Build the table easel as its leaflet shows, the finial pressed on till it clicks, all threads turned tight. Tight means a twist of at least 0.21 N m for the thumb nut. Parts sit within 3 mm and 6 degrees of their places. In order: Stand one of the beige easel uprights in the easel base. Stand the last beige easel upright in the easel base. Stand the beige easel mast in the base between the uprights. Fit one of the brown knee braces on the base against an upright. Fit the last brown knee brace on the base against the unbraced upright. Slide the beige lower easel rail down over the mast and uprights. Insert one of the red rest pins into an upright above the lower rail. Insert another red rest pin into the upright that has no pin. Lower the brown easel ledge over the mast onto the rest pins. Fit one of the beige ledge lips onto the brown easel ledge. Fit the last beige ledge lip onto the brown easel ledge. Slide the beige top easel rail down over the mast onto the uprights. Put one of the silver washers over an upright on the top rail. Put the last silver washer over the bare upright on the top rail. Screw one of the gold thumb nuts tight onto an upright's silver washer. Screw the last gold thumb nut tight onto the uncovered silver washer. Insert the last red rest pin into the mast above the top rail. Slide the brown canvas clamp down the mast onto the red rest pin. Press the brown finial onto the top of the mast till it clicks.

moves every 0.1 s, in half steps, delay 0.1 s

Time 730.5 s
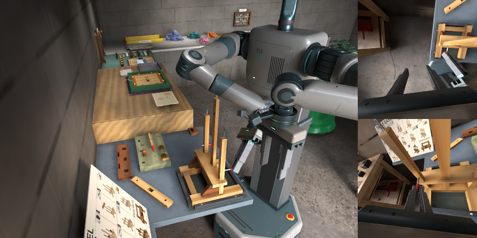C531 R550660416451568446477550583011e514576481 L572631386504600501456500590060e651571362

R487496499
R487496499
R486496500
R484496499
R484496499
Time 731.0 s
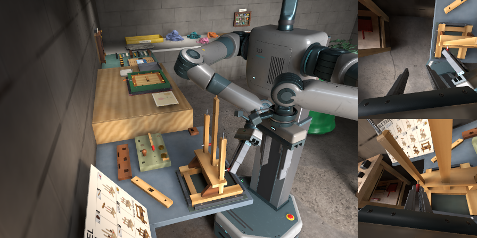C531 R547660415451568446477550583011e512575483 L572631386504600501456500590060e651571362

R484496499
R484496499
hold
R493496502
hold
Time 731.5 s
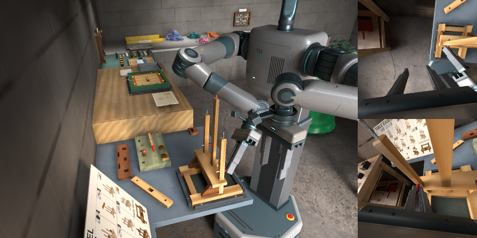C531 R545659414451568446477550583011e510575484 L572631386504600501456500590060e651571362

hold
hold
R500498503500500500511 L490486507496502504500
L476472510490506507500
L452448518485510513500
R502498504 L435430524478514517524
